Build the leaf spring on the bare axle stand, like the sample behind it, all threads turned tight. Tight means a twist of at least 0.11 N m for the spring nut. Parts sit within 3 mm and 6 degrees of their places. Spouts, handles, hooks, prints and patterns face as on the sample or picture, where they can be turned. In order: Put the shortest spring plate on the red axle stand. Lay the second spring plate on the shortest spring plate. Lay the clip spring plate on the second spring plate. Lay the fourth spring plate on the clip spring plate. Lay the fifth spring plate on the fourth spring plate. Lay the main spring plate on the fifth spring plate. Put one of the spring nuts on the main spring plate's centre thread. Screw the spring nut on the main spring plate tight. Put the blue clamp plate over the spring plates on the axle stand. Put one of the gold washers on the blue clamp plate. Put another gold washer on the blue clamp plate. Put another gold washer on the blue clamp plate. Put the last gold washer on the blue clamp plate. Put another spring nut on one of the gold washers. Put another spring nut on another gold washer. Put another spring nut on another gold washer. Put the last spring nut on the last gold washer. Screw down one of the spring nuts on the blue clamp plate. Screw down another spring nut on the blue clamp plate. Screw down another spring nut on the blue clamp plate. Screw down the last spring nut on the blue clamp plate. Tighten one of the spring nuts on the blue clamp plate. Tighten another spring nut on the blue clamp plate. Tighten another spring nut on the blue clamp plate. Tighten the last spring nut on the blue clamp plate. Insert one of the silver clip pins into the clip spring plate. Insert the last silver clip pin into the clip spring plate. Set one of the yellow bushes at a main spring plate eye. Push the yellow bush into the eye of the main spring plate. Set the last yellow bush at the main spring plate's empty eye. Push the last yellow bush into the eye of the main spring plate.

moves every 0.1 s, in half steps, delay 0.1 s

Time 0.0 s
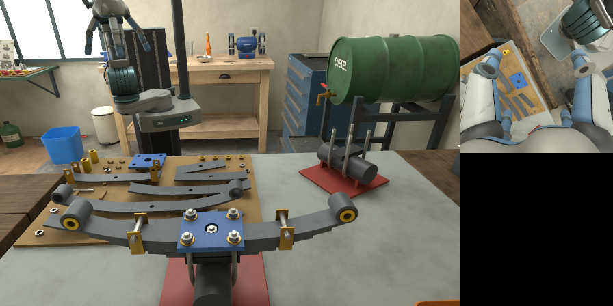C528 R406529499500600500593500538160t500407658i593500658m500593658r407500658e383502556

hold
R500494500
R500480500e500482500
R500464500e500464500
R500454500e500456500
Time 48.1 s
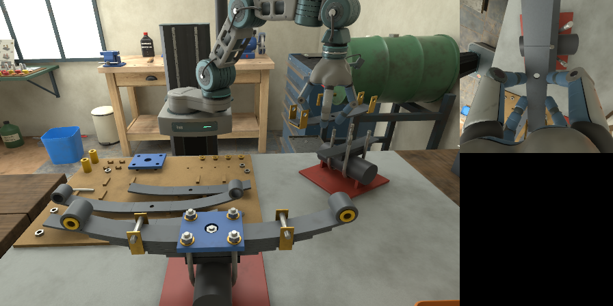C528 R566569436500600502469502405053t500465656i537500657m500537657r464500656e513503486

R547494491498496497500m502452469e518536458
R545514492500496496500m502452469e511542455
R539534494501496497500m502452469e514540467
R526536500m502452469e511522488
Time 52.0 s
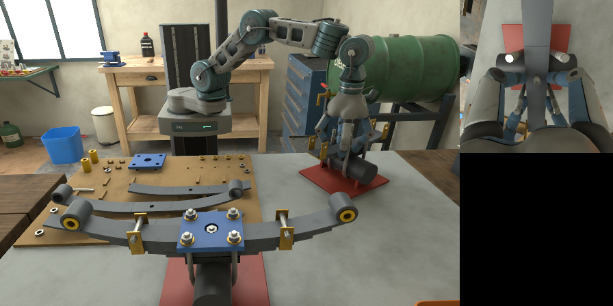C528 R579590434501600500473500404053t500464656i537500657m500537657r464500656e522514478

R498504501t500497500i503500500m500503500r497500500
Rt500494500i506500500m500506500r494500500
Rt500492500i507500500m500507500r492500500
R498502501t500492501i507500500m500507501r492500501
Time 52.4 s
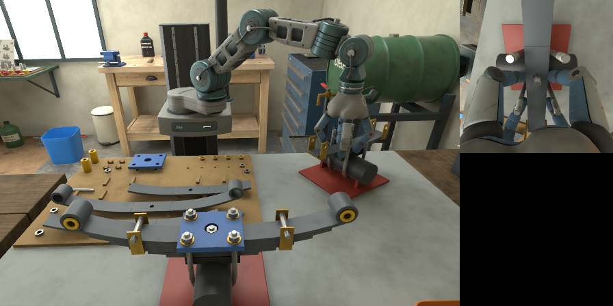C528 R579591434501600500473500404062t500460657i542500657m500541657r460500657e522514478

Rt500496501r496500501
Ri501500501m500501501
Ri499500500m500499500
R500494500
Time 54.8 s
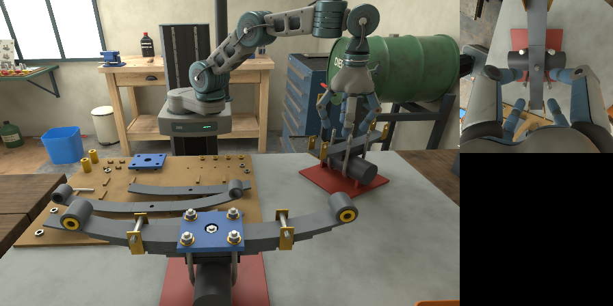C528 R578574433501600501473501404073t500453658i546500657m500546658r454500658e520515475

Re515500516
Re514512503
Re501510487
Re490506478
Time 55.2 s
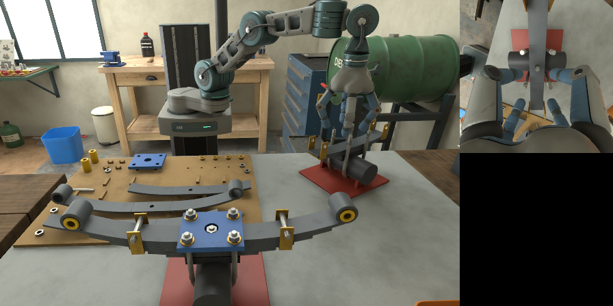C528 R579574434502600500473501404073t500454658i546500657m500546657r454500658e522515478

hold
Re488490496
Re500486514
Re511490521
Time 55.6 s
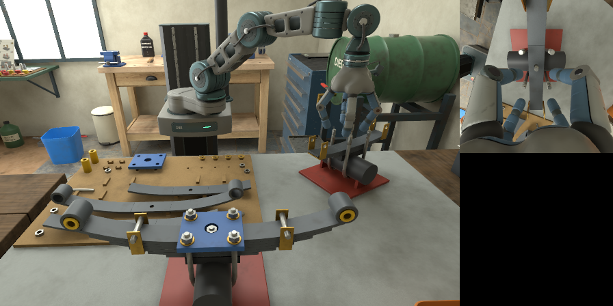C528 R579574434501600501473501404073t500454658i546500657m500546657r454500658e520515475

R500498500500500500500
R500496500t500502500i498500500m500498500r502500500e507508500
R496490498t500505499i493500499m500493499r507500499e502512492
R497486499498500501500t500501500i499500500m500498500r502500500e496502493
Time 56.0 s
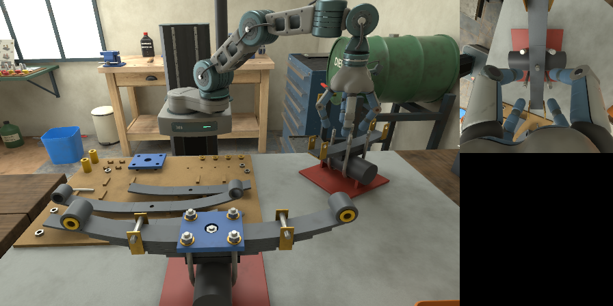C528 R578573434501600501473501404072t500454658i546500657m500545658r454500658e522514478

R497478502m500501500r499500500e493486512
R493472497498500501500r497500500e512490530
R493468500500500500500m500502500r498500500e533504540
R496468505502500499500e526508526
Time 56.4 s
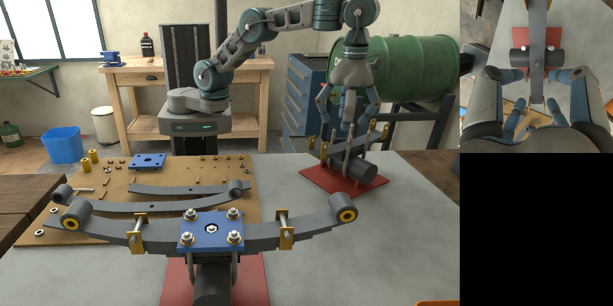C528 R577569433501600499473500404070t500455657i545500657m500545657r455500657e522513480

R481470507503504498500e502490518
R435482506501508502500
R409490514498510501500
R407510522498510501500
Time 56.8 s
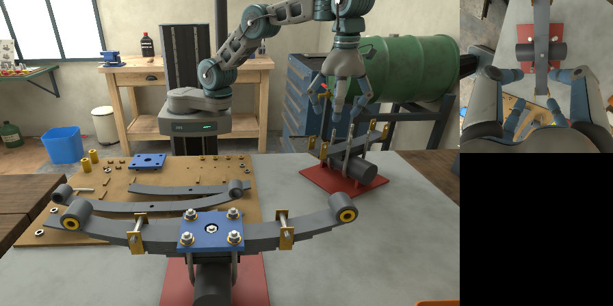C528 R569562434502600501469502405071t500455658i545500657m500545657r455500657e524511486

R408528519499510503500
R397536507500512504500e486514530
R393538500500512504500
R397540495500512504500
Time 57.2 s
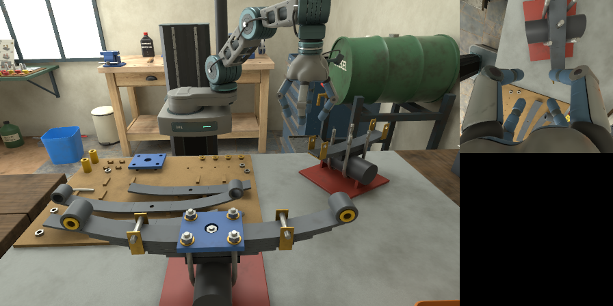C528 R548568437503600501462502408071t500455658i545500657m500545657r455500657e522512497

R398540489500512504500
R397540481499514503500
R398542475499514503500
R401540476499512503500
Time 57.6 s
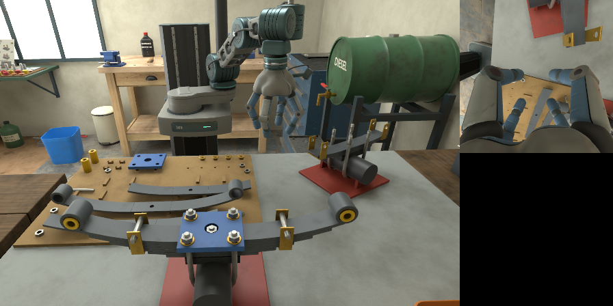C528 R526576434502600500453501412071t500455658i545500657m500545657r455500657e515519498

R402540473501512502500
R402540470501512502500
R401540468501512502500
R402538470498512501500
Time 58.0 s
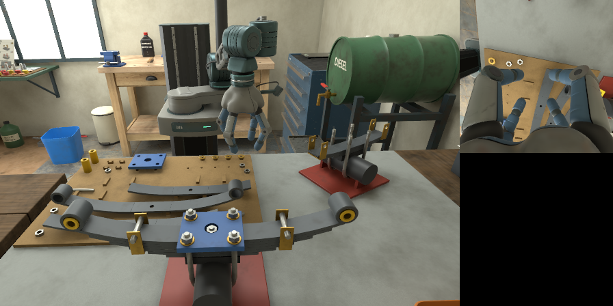C528 R505584428501600501445501416071t500455658i545500657m500545657r455500657e506527493

R402538470498512501500
R403538472501512502500
R404538469501512502500
R404538469498512501500
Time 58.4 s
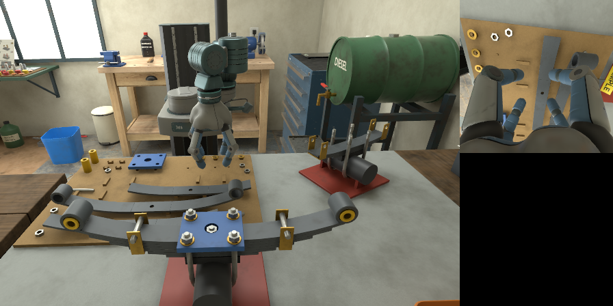C528 R484593422500600501438501422071t500455658i545500657m500545657r455500657e497535486

R409536473498510501500
R423530476498510501500
R440524481500508500500
R462516489
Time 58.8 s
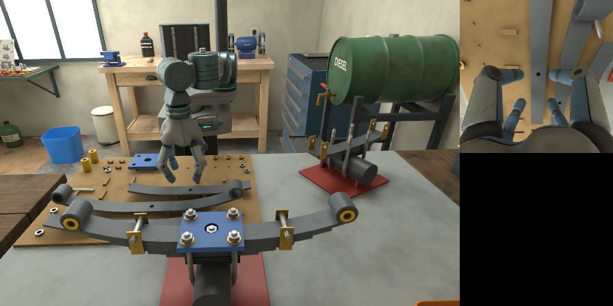C528 R466600417500600501432500427071t500455658i545500657m500545657r455500657e488543479

R480508494498502501500
hold
hold
R500500500
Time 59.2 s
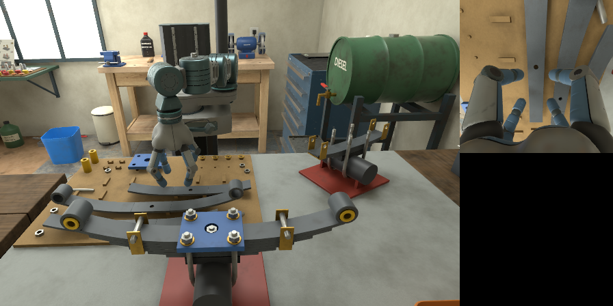C528 R462602416500600500431500428071t500455658i545500657m500545657r455500657e485545477

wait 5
R502498499
R503498498
hold
hold
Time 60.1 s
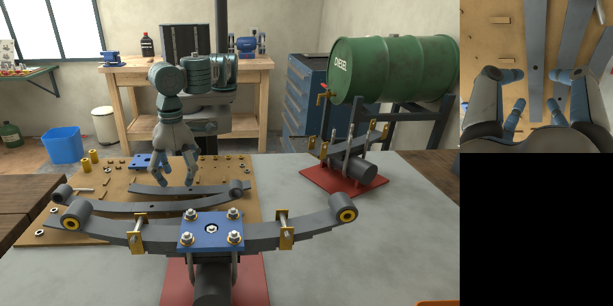C528 R463601415500600500431500427071t500455658i545500657m500545657r455500657e485545477

R498502501
R498518501
R501534502
R501544502
R501544502
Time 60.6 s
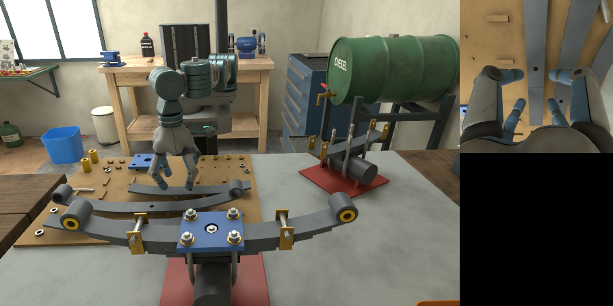C528 R462605416500600500431500428071t500455658i545500657m500545657r455500657e485549477

R500538500
R500530500
R500516500
hold
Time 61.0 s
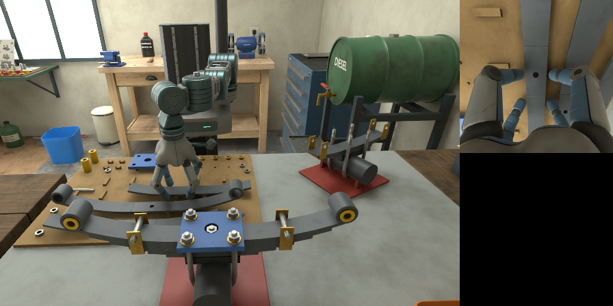C528 R463613416500600500431500428071t500455658i545500657m500545657r455500657e485557477

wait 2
Rt500505500i496500500m500495500r505500500
hold
Rt500505500i496500500
Rt500502500i496500500m500495500r505500500
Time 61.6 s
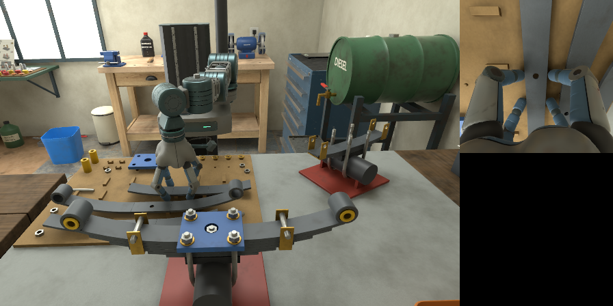C528 R463614416500600500431500428064t500458658i543500657m500542657r458500657e485557477

Rt500499500i496500500m500495500r505500500
Rt500499500i496500500m500501500r501500500
Rt500508498i491500498m500490497r510500497
Rt500522492i471500488m500470487r530500487
Rt500533485i455500475m500453474r547500474
Rt500534483i451500470m500451470r550500470
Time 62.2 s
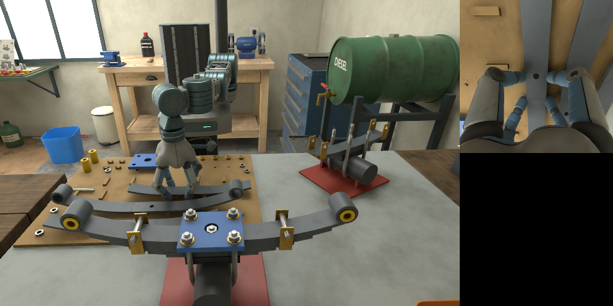C528 R463614416500600500431500428056t500462657i537500657m500537657r463500657e485557477

Rr548500470
hold
R500494500i453500471
R498484501
R498472501
R500464500
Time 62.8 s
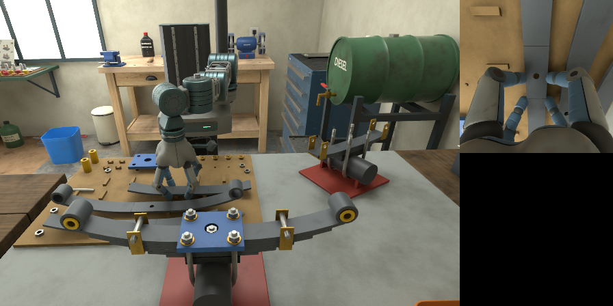C528 R463613416499600500431500427054t500464656i536500656m500536657r464500656e485556477

R500466500501500497500
R500478500
hold
R500496500
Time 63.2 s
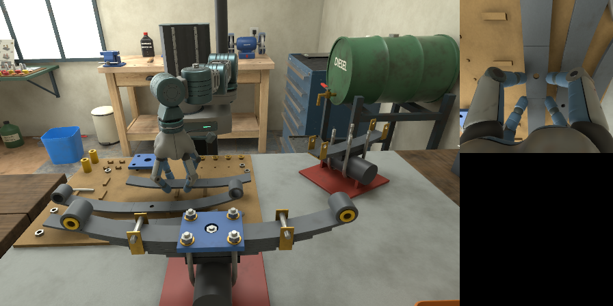C528 R462608416500600500431500428054t500464656i536500656m500536657r464500656e485551477

hold
hold
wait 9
R499476503
R500452507t500531485i453501471m501452470r547501471
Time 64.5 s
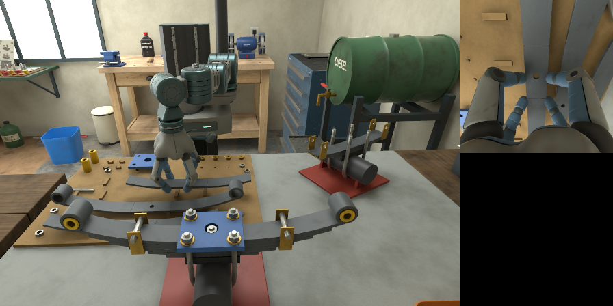C528 R462607416500600501431500428054t500464656i536500656m500536657r464500656e485551477

R499430510
R499422510
R498430508i453501471m501452470r547501471
R500448507i453501471m501452470r547501471
